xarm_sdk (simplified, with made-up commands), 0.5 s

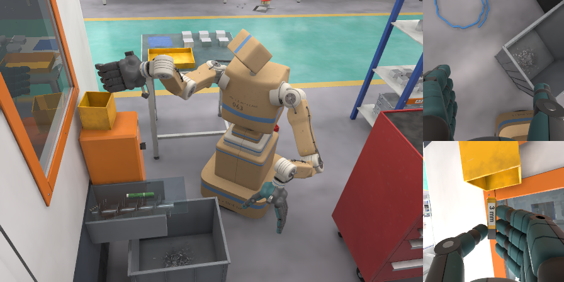R 731 -407 1187, 17 -93 -32, 98 13 14, 13, tips 0 -24 181, 43 15 184, 14 15 184, -14 15 184, -43 15 184. L 634 319 618, 30 -11 -95, -2 -99 11, 156, tips 0 97 180, 43 -93 183, 14 -93 183, -14 -93 183, -43 -93 183. Camera 1598 481 1884, -68 -32 -66, -46 89 4
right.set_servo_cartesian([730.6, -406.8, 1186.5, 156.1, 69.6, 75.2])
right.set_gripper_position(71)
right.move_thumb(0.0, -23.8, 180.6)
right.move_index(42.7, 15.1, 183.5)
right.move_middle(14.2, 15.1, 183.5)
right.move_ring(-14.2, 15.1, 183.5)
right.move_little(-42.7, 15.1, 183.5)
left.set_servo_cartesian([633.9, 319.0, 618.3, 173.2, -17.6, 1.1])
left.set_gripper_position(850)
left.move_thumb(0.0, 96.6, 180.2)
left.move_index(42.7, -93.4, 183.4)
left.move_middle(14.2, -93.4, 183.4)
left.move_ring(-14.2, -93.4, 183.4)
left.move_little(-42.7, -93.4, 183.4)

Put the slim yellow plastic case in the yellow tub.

right.set_servo_cartesian([732.8, -418.3, 1171.5, 166.2, 68.2, 85.2])
right.set_gripper_position(0)
right.move_thumb(0.0, -14.8, 177.7)
right.move_index(42.7, 10.4, 181.7)
right.move_middle(14.2, 10.4, 181.7)
right.move_ring(-14.2, 10.4, 181.7)
right.move_little(-42.7, 11.4, 182.5)
left.set_servo_cartesian([633.9, 319.2, 618.2, 173.2, -17.6, 1.1])
